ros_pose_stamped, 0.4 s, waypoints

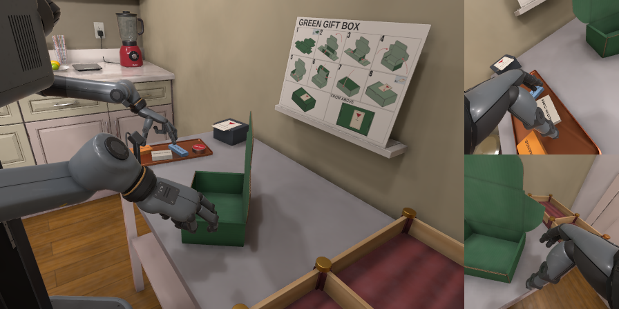R 486 -122 137, 9 40 -91, 98 -21 0, 84, tips 17 -4 124, 28 97 124, 6 97 125, -13 40 67. L 304 397 74, 7 -23 -97, -96 -29 0, 96, tips 17 9 123, 29 -103 124, 6 -103 124, -13 -40 67. Base. Camera 559 -601 529, 2 89 -45, 100 0 4
right_pose: {position: {x: 0.4857, y: -0.1217, z: 0.1368}, orientation: {x: -0.760, y: -0.615, z: -0.165, w: 0.131}}
right_gripper: {position: 0.0844}
right_thumb: {thumb_x: 0.0169, thumb_y: -0.0037, thumb_z: 0.1238}
right_index: {index_x: 0.0282, index_y: 0.0971, index_z: 0.1244}
right_middle: {middle_x: 0.0056, middle_y: 0.0973, middle_z: 0.1247}
right_ring: {ring_x: -0.0131, ring_y: 0.0404, ring_z: 0.0670}
left_pose: {position: {x: 0.3040, y: 0.3966, z: 0.0736}, orientation: {x: 0.798, y: -0.591, z: 0.098, w: 0.072}}
left_gripper: {position: 0.0960}
left_thumb: {thumb_x: 0.0172, thumb_y: 0.0095, thumb_z: 0.1228}
left_index: {index_x: 0.0288, index_y: -0.1031, index_z: 0.1245}
left_middle: {middle_x: 0.0056, middle_y: -0.1033, middle_z: 0.1243}
left_ring: {ring_x: -0.0131, ring_y: -0.0404, ring_z: 0.0671}
base: {forward: 0.0000, left: 0.0000, turn_left: 0.000}

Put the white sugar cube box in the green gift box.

right_pose: {position: {x: 0.4863, y: -0.1212, z: 0.1365}, orientation: {x: -0.760, y: -0.615, z: -0.164, w: 0.131}}
right_gripper: {position: 0.0839}
right_thumb: {thumb_x: 0.0171, thumb_y: -0.0040, thumb_z: 0.1233}
right_index: {index_x: 0.0281, index_y: 0.0964, index_z: 0.1243}
right_middle: {middle_x: 0.0056, middle_y: 0.0975, middle_z: 0.1249}
right_ring: {ring_x: -0.0131, ring_y: 0.0404, ring_z: 0.0671}
left_pose: {position: {x: 0.3055, y: 0.3953, z: 0.0210}, orientation: {x: 0.798, y: -0.590, z: 0.097, w: 0.072}}
left_thumb: {thumb_x: 0.0170, thumb_y: 0.0090, thumb_z: 0.1226}
left_index: {index_x: 0.0291, index_y: -0.1029, index_z: 0.1245}
left_middle: {middle_x: 0.0056, middle_y: -0.1031, middle_z: 0.1243}
left_ring: {ring_x: -0.0130, ring_y: -0.0404, ring_z: 0.0670}
